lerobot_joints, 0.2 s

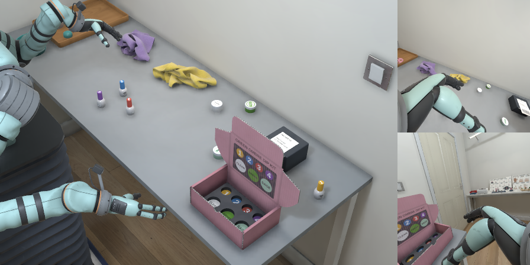R joints -53 17 17 134 -12 -30 126, 216 -468 982, 84 7 -53, 16 -98 13, 81, tips 13 -10 103, 18 89 104, 3 90 105. L joints 32 21 -25 133 58 -124 155, 439 61 1139, 36 -74 -57, -77 -58 27, 81, tips 13 10 103, 18 -89 104, 3 -89 105. Torso joints 360. Base. Camera -256 -1289 2070, 46 59 -67, 79 -61 0
{"right_j1.pos": -52.8, "right_j2.pos": 17.2, "right_j3.pos": 17.0, "right_j4.pos": 134.4, "right_j5.pos": -12.1, "right_j6.pos": -29.8, "right_j7.pos": 125.8, "right_grip.pos": 100, "right_thumb_x.pos": 12.6, "right_thumb_y.pos": -10.3, "right_thumb_z.pos": 103.3, "right_index_x.pos": 17.8, "right_index_y.pos": 89.0, "right_index_z.pos": 104.3, "right_middle_x.pos": 3.4, "right_middle_y.pos": 89.6, "right_middle_z.pos": 105.3, "left_j1.pos": 32.5, "left_j2.pos": 20.9, "left_j3.pos": -25.2, "left_j4.pos": 133.4, "left_j5.pos": 58.1, "left_j6.pos": -123.5, "left_j7.pos": 155.0, "left_grip.pos": 100, "left_thumb_x.pos": 12.7, "left_thumb_y.pos": 10.2, "left_thumb_z.pos": 103.3, "left_index_x.pos": 17.8, "left_index_y.pos": -89.0, "left_index_z.pos": 104.3, "left_middle_x.pos": 3.4, "left_middle_y.pos": -89.4, "left_middle_z.pos": 105.3, "t1.pos": 359.9, "forward.pos": 0.0, "left.pos": 0.0, "turn_left.pos": 0.0}

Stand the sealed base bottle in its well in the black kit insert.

{"right_j1.pos": -52.7, "right_j2.pos": 17.2, "right_j3.pos": 17.0, "right_j4.pos": 134.3, "right_j5.pos": -12.1, "right_j6.pos": -29.7, "right_j7.pos": 125.8, "right_grip.pos": 100, "right_thumb_x.pos": 12.6, "right_thumb_y.pos": -10.3, "right_thumb_z.pos": 103.3, "right_index_x.pos": 17.8, "right_index_y.pos": 89.0, "right_index_z.pos": 104.3, "right_middle_x.pos": 3.4, "right_middle_y.pos": 89.6, "right_middle_z.pos": 105.3, "left_j1.pos": 32.4, "left_j2.pos": 21.1, "left_j3.pos": -25.1, "left_j4.pos": 133.5, "left_j5.pos": 58.2, "left_j6.pos": -123.5, "left_j7.pos": 154.9, "left_grip.pos": 100, "left_thumb_x.pos": 12.7, "left_thumb_y.pos": 9.2, "left_thumb_z.pos": 103.3, "left_index_x.pos": 17.8, "left_index_y.pos": -89.0, "left_index_z.pos": 104.3, "left_middle_x.pos": 3.4, "left_middle_y.pos": -89.4, "left_middle_z.pos": 105.3, "t1.pos": 359.8, "forward.pos": 0.0, "left.pos": 0.0, "turn_left.pos": 0.0}
